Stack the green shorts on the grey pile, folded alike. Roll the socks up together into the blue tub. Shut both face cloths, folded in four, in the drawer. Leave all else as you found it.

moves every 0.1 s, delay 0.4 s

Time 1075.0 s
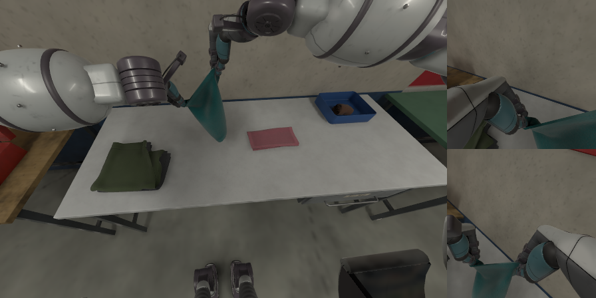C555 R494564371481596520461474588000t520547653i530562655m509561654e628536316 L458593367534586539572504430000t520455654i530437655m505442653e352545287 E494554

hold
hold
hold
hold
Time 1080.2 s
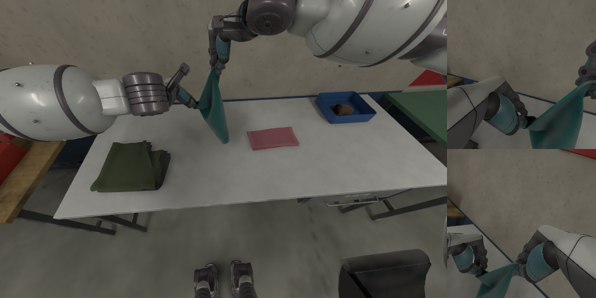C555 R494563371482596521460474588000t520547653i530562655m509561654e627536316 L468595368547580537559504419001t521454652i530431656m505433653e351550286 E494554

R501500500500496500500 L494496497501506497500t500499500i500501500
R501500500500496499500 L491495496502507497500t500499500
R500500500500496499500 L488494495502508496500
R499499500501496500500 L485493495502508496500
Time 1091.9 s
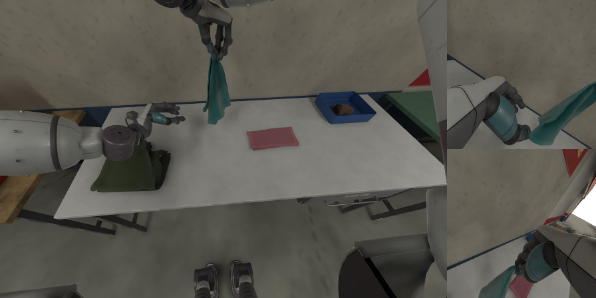C555 R494562394505598519583485553000t521547653i530562655m509561654e575499333 L451611368579541546551500414041t521473653i530411655m506411654e340535267 E494554

hold
hold
hold
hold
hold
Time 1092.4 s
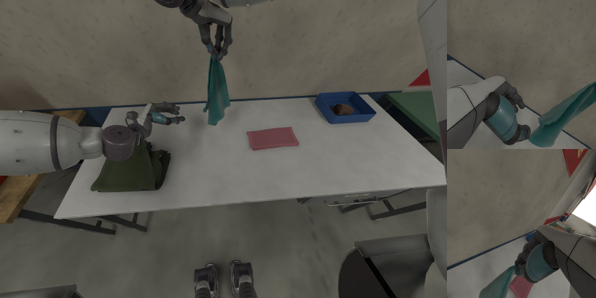C555 R494562394505598519583485553000t521547653i530562655m509561654e575499333 L451611368579541546551500414041t521473653i530411655m506411654e340535267 E494554

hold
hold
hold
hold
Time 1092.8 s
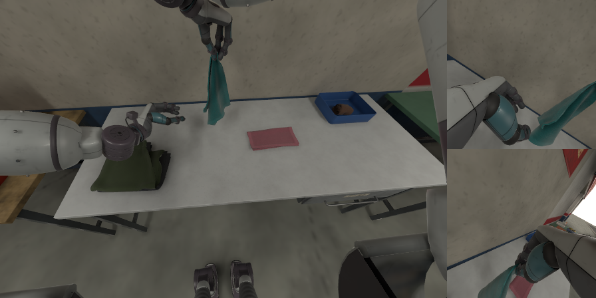C555 R494562394505598519583485553000t521547653i530562655m509561654e575499333 L451611368579541546551500414041t521473653i530411655m506411654e340535267 E494554

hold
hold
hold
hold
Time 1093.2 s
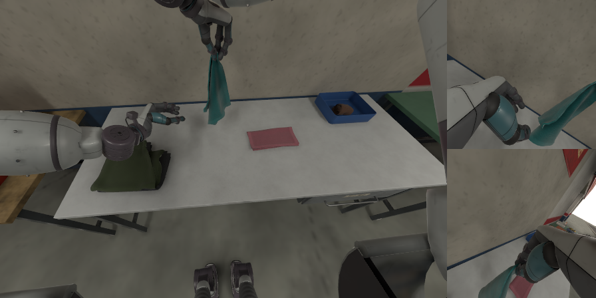C555 R494562394505598519583485553000t521547653i530562655m509561654e575499333 L451611368579541546551500414041t521473653i530411655m506411654e340535267 E494554

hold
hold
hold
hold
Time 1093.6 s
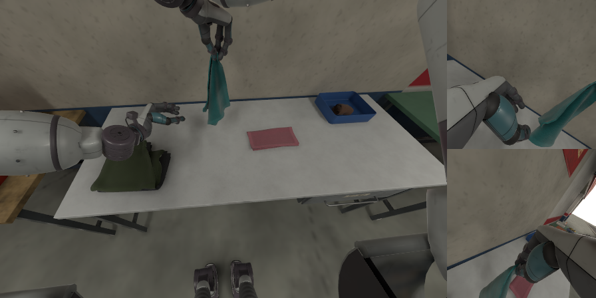C555 R494562394505598519583485553000t521547653i530562655m509561654e575499333 L451611368579541546551500414041t521473653i530411655m506411654e340535267 E494554

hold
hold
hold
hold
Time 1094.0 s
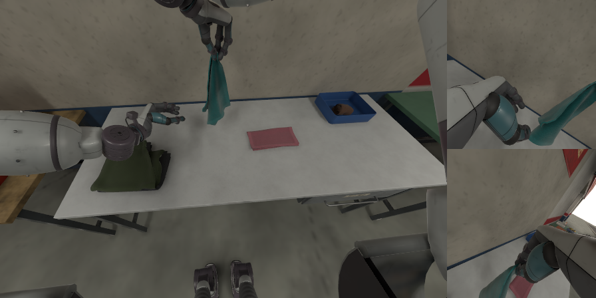C555 R494562394505598519583485553000t521547654i530562655m509561654e575499333 L451611368579541546551500414041t521473653i530411655m506411654e340535267 E494554

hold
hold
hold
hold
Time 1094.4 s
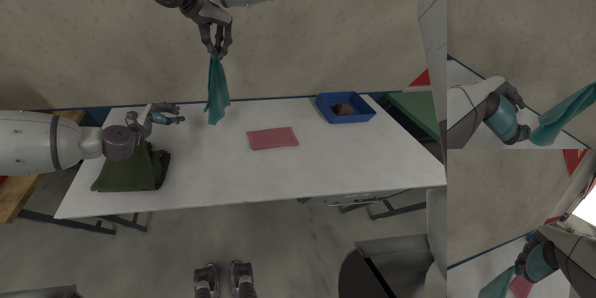C555 R494562394505598519583485553000t521547653i530562655m509561654e575499333 L451611368579541546551500414041t521473653i530411655m506411654e340535267 E494554

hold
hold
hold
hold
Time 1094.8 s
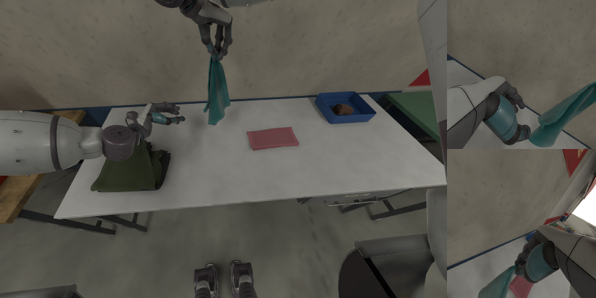C555 R494562394505598519583485553000t521547654i530562655m509561654e575499333 L451611368579541546551500414041t521473653i530411655m506411654e340535267 E494554

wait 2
L504500499502498500500t500498500i500502500m500502500
L509500499504496500500m500501500e504511509
L512501499505495501500t501491499i500506499m500503500e505516512
L513502499506494501500t500501500i500501500m499500500e506519514
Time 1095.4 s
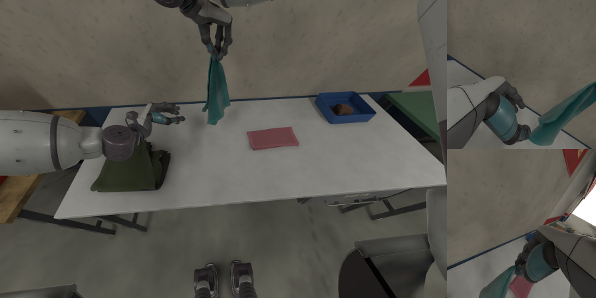C555 R494562394505598519583485553000t521547653i530562655m509561654e575499333 L451611368579541546551500414041t521473653i530411655m506411654e340535267 E494554

L516502499507493500500t500495499i500504499m500502499e509526517
L519501499509492500500t499503500i500498500m500500501e512531520
L520503499510492500500m500500501
L520504501510491501500t500503501
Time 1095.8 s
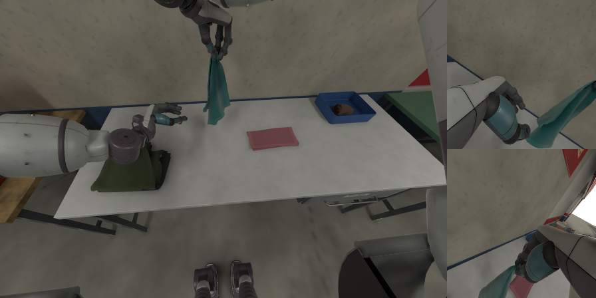C555 R494562394505598519583485553000t521547654i530562655m509561654e575499333 L454610368576539552555504416035t522469653i530414655m506413654e341539270 E494554

L519504505509490502500
L517504508507490502500
L513505511506492502500
L510505514505493502500e520520519
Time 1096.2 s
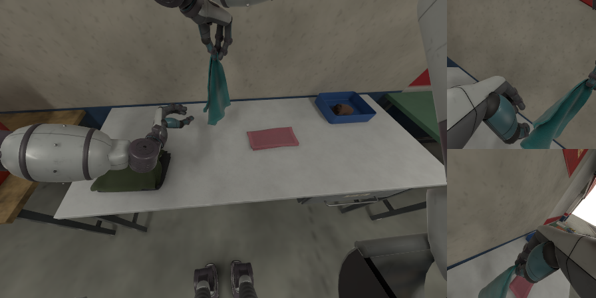C555 R494562394505598519583485553000t521547654i530562655m509561654e575499333 L462611368569533564563515424034t521469653i530415654m506414655e346550279 E494554

L508505513504494502500e516521513
L505504511503495502500e512519508
L503502507502497501500e507511504
hold
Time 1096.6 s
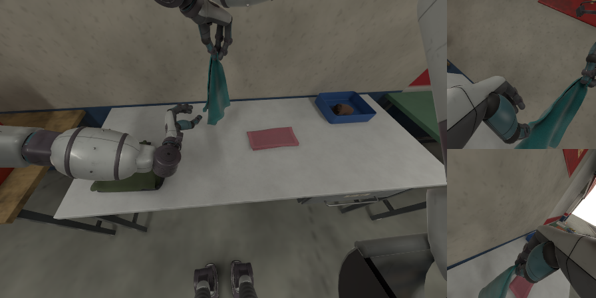C555 R494562394505598519583485553000t521547654i530562655m509561654e575499332 L468612371559527576572524435036t521470653i530414654m506414655e357559291 E494554

hold
hold
hold
hold
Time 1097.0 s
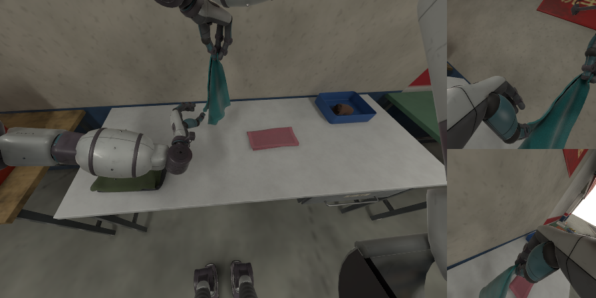C555 R494562394505598519583485553000t521547653i530562655m509561654e575499332 L470614376553525581576529442036t522470653i530414654m506414655e362566295 E494554

hold
hold
hold
hold
L502501502
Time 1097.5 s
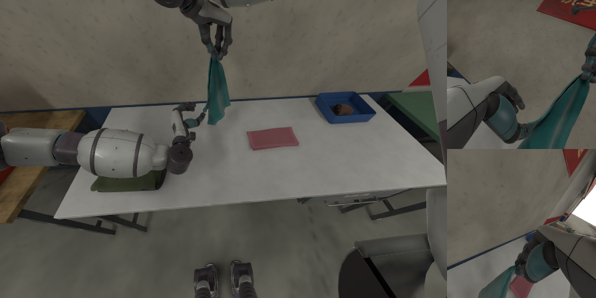C555 R494562394505598519583485553000t521547653i530562655m509561654e575499333 L470614377553525581576529442036t522470653i530414654m506414655e362567295 E494554

L504502505
L506503507
L506503508
L507503510
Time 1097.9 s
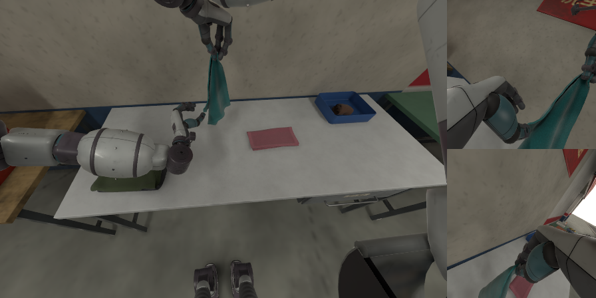C555 R494562394505598519583485553000t521547653i530562655m509561654e575499333 L470614377553525581576529442036t522470653i530414654m506414655e362567295 E494554

L508504511
L507504511
L506503510e508500508
L504502508
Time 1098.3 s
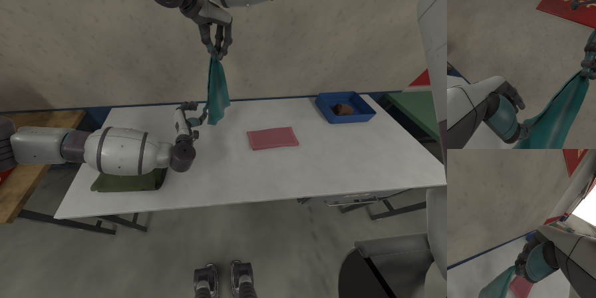C555 R494562394505598519583485553000t521547653i530562655m509561654e575499333 L473615380553525581576529442036t522470653i530414654m506414655e364568297 E494554

L504501506
hold
hold
hold
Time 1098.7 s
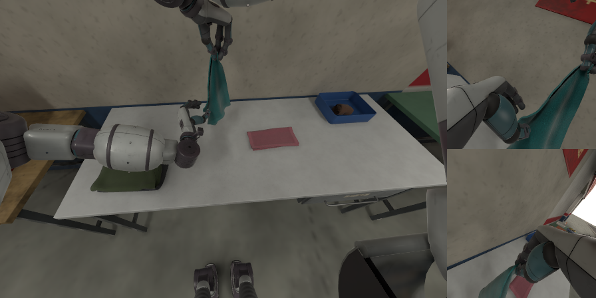C555 R494562394505598519583485553000t521547653i530562655m509561654e575499333 L476617384553525581576529442036t522470653i530414654m506414655e368569300 E494554

hold
hold
Lt500495500i500502501m500505500
L501501500t500494500i500504501m500506500
Lt500494500i500505500m500506499
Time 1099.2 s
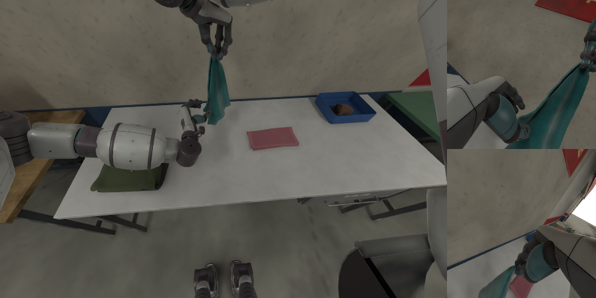C555 R494562394505598519583485553000t521547653i530562655m509561654e575499333 L477617385553525581576529442036t522470653i530414654m506414655e369569301 E494554

Lt500495500i500507500m500506500
Lt500496500i500507500m500506500
Lt500496500i500506500m500505500
Lt500495500i500507500m500506500
Lt499495500i500507500m500506500
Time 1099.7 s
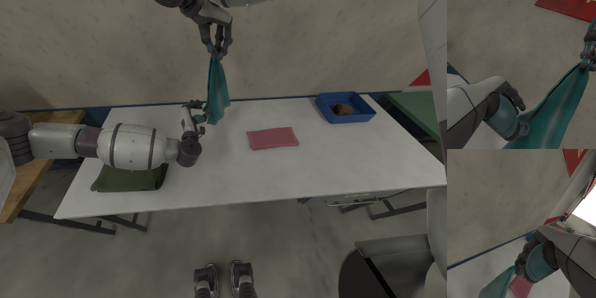C555 R494562394505598519583485553000t521547653i530562655m509561654e575499332 L477617385553525581576529442025t522464653i530418655m506420655e369569301 E494554

Lt499495500i500507500m500506500
Lt500495500i500507500m500506500
Lt500495500i500507500m500506500
Lt500495500i500508499m500506500
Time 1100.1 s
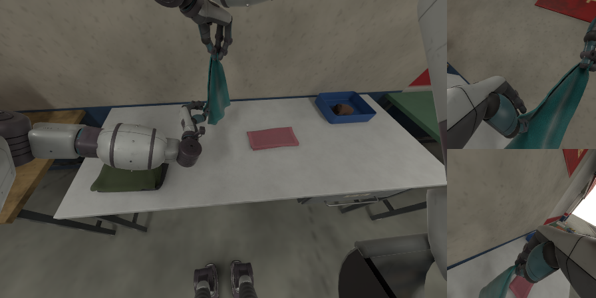C555 R494562394505598519583485553000t521547654i530562655m509561654e575499333 L477617385553525581576529442011t522459653i530427655m506427655e369569301 E494554

Lt500494499m500506499
Lt500494499
Lt501482494i499513495m501505497
Lt503469488i498521491m501509495
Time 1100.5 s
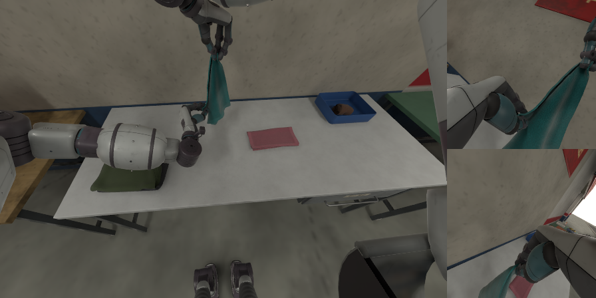C555 R494562394505598519583485553000t521547653i530562655m509561654e575499333 L477617385553525581576529442001t521455654i530433656m506434655e369569301 E494554

Lt505458481i498528487m501513493
hold
Lm502509495
Lt505459481
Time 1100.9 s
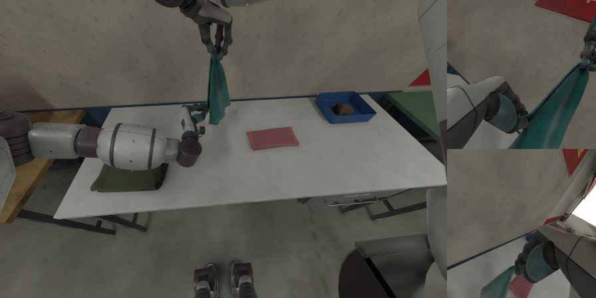C555 R494562394505598519583485553000t521547653i530562655m509561654e575499333 L477617385553525581576529442000t521455655i530436655m506438655e369569301 E494554

hold
L501500499
hold
L501500499
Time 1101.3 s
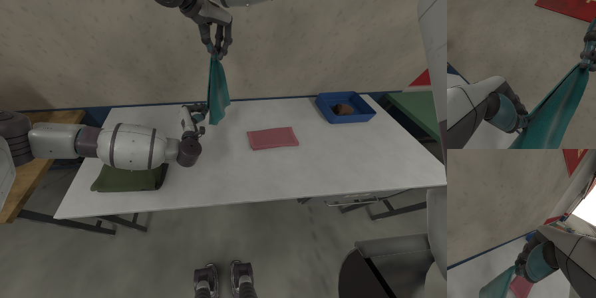C555 R494562394505598519583485553000t521547654i530562655m509561654e575499333 L477617385553525581576529442000t521454654i530437655m505442653e369569301 E494554

hold
hold
hold
hold
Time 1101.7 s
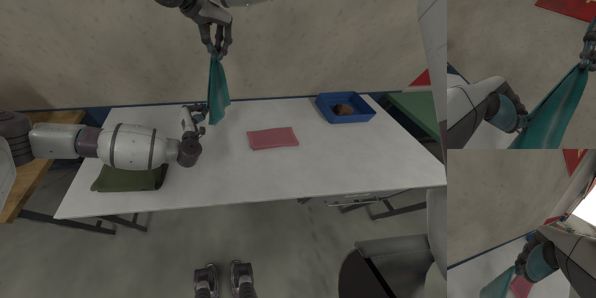C555 R494562394505598519583485553000t521547653i530562655m509561654e575499333 L477617385553525581576529442000t521454654i530437655m506442653e370569301 E494554

hold
hold
hold
hold
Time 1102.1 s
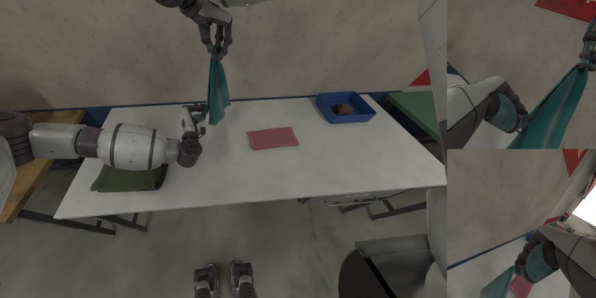C555 R494562394505598519583485553000t521547653i530562655m509561654e575499333 L477617385553525581576529442000t521454654i530437655m506442653e370569301 E494554

hold
hold
hold
hold
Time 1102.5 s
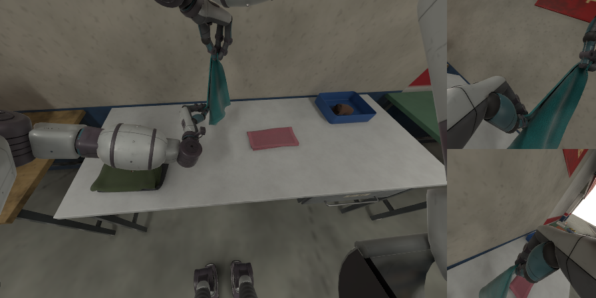C555 R494562394505598519583485553000t521547653i530562655m509561654e575499333 L477617385553525581576529442000t521454654i530437655m506442653e370569301 E494554

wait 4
Le504492505
Le507483511
L501500500e510479514
L501501500500500500500e511479514
Le512477513
Le513477513
R500500500500500501500 L500500500499501500500e508481508
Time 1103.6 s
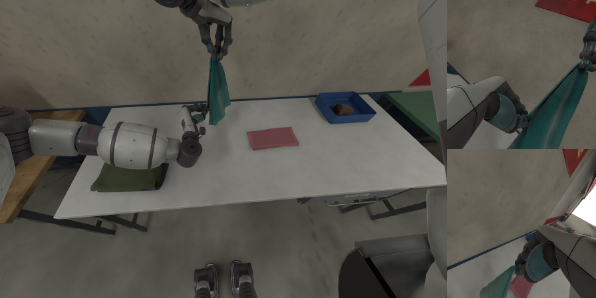C555 R494562394505598519583485553000t521547653i530562655m509561654e575499333 L477617385553524581576529442000t521453654i530437655m506442653e371566304 E494554

R502501500500498501500e503494497 L499500501498504500500e496490498
R503500499501497500500e505488494 L498497502497506500500
R503500498500496500500e504488494 L496498500497506499500
R503500498500496500500e507492495 L495496500497507499500
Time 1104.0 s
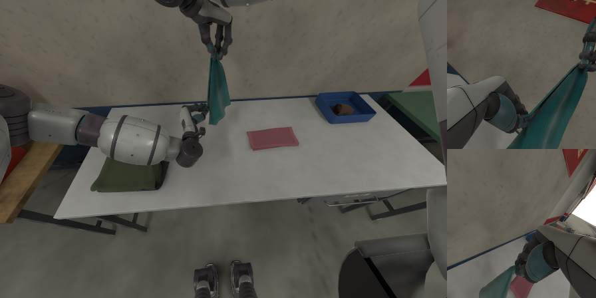C555 R494562394505598519583485553000t521547653i530562655m509561654e575499332 L477617385553524581576529442000t521453654i530437655m506442653e376556309 E494554

R504499498500496501500e507495496 L496497501497507499500
R504502498500496501500 L497498500496508499500
R504500499500496501500 L497495501496509499500
R505504497500495500500 L495497500496509499500
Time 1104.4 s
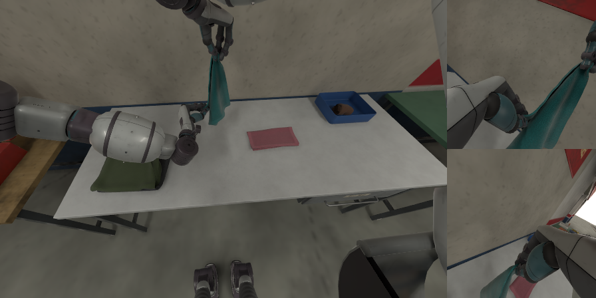C555 R495563393504598519581486557000t521547653i530562655m509561654e577495331 L477617385559526577572527436000t521454654i530437655m506442653e373552307 E494554

R505503497500495500500 L493497501496509499500
R504501497500494500500 L493496501495510499500
R504502496500494500500 L494495501495511499500
R505504496500494500500 L493495501495512499500
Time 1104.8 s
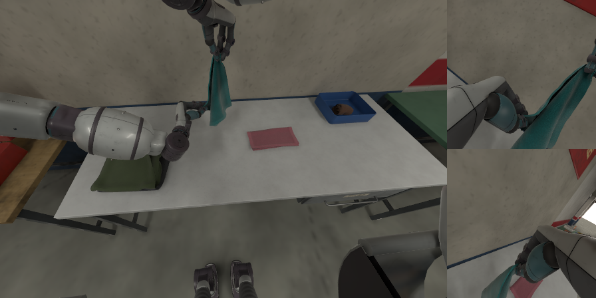C555 R496563393502598520577486562000t521547653i530562655m509561654e580494329 L476615385567529568564522427000t521454654i530437655m506442653e367547303 E494554

R506504495500493501500 L492495501494513499500
R506504495500492501500 L491494501494513499500
R506504494500491501500 L490493500495514501500
R506506494500490500500e518500493 L490493498496515504500
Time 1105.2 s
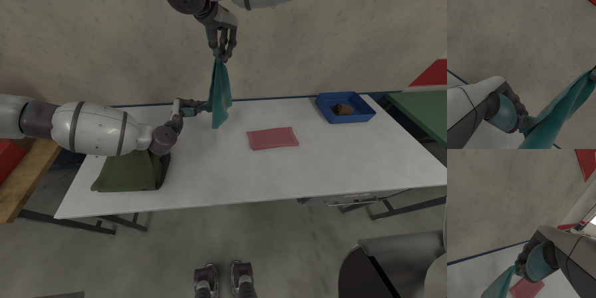C555 R498564391500598520572486568000t521547653i530562655m509561654e586495328 L473614385577532556553516417000t521454654i530437655m506442653e360542297 E494554

R506507493500490500500 L488492495497516505500e485491479
R506508491500489500500e522509494 L488492492497516505500e483498476
R506508490500488500500e525516496 L487491490496516505500e481511472
R507512491500490500500 L490495489496516505500e480528471
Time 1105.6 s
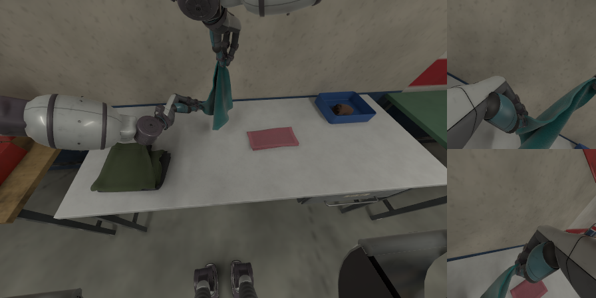C555 R501566389497598520563486576000t521547653i530562655m509561654e593496326 L470612385586535537536509407000t521454654i530437655m506442653e353537289 E494554

R505508494500492501500 L491494492497513504500e483539471
R503505495500493501500 L492495495498509504500e487543475
R502506495500493500500 L492496495498508503500e492544479
R504508493499492500500 L494495492499507505500e494527484
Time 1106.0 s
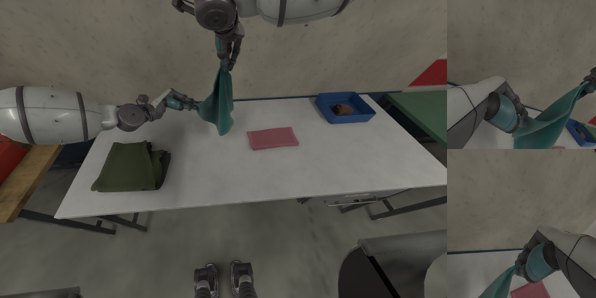C555 R503570385495598519550486585000t521547653i530562655m509561654e602499324 L466609381589543514513506401000t521454654i530437655m506442653e346537279 E494554

R506509492499491500500 L494491489501505509500e495497490
R507512491500490500500 L497490487501502513500e496477495
R507512490500490500500 L498490487502500514500e496474495
R506513491500490500500 L498492488503499514500e496483494
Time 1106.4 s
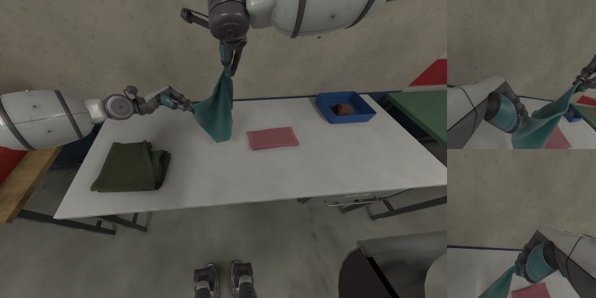C555 R505573383492598519540486590000t521547653i530562655m509561654e608502321 L462607377587549498497502400000t521454654i530438655m506442653e341553269 E494554

R505514491500490500500 L497492488503498515500e496491493
R504514491500489500500 L497491488503497516500e497492495
R505513490500489500500 L498491489504497516500e499490498
R506514490500490499500 L500494489503498515500e500493500
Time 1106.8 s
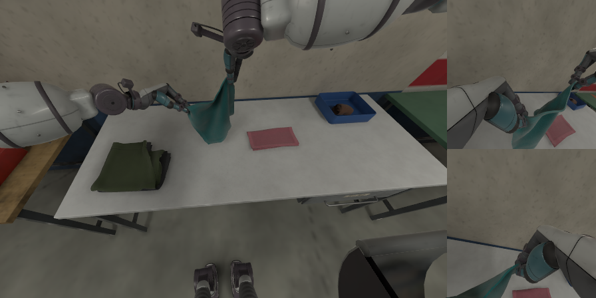C555 R507577379490598517527486595000t521547653i530562655m509562654e615505318 L459604372578563496493503400000t521454654i530438655m506442653e338548265 E494554

R505513491500491500500 L502494489503497514500e502494503
R504514492499492500500 L501498489502497514500
R504514493499493500500 L501499491501496513500
R503511494500493500500 L501498493501495512500
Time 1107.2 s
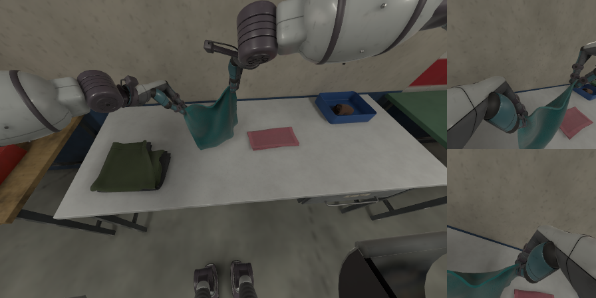C555 R509582375488598516514486598000t521547653i530562655m509562654e623509314 L458601367564577502496506400000t521454654i530438655m506442653e337543263 E494554

R503511494500494500500 L501499493501495511500
R503511494500495500500 L502499493501496511500
R502510494500495500500 L502499493500496510500
R502510495500496499500 L502499494500496509500
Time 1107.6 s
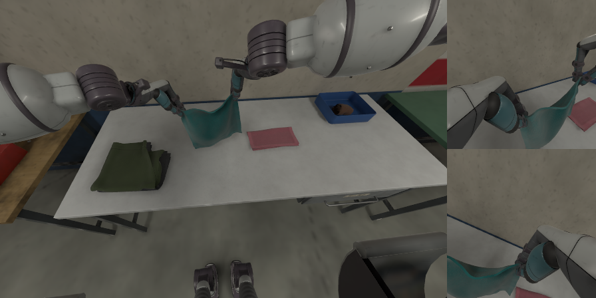C555 R511589371487598514500486599000t520547653i530562655m509562654e628513312 L457600363545589509500510400000t521453654i530438655m506442653e338541265 E494554

R501509496500496499500 L502500495500497509500
R501508496500496500500 L501500495500497509500
R502508496500496500500e505502496 L502500496500497508500
R502508496500496500500 L502500496500497507500
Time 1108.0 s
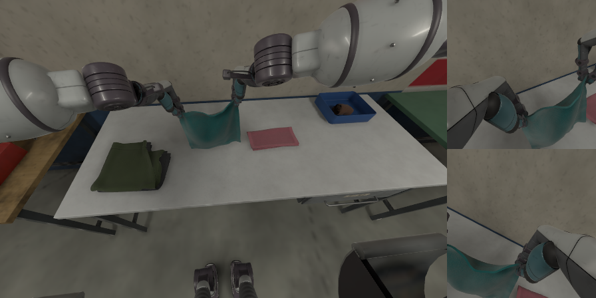C555 R512594368487598513492486599000t520547653i530562655m509562654e631517310 L457600360530595513506512401000t521453654i530438655m506442653e341540270 E494554

R501507496500496500500 L502500495500497507500e509492514
R501507496500497500500 L502500496500497506500
L501499498500498504500
L500500499500500502500
